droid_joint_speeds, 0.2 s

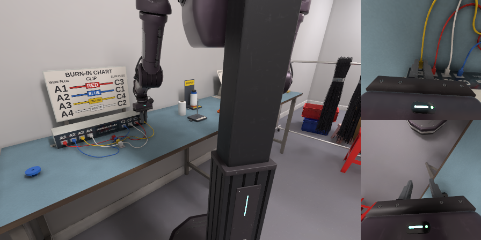R joints -4 -3 26 96 -22 -92 25, 403 -347 897, 0 1 -100, 48 88 0, 44. L joints 18 5 7 57 -11 -75 31, 522 298 818, -1 0 -100, -49 87 0, 11. Torso joints 916. Base. Camera -533 278 1230, 91 -18 -37, -20 -98 -1

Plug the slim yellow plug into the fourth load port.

[0.00, 0.00, 0.00, 0.00, 0.00, 0.00, 0.00, 0.60, 0.09, 0.02, 0.00, -0.14, 0.01, 0.11, -0.02, 1.00, 0.000, 0.000, 0.000, 0.00]
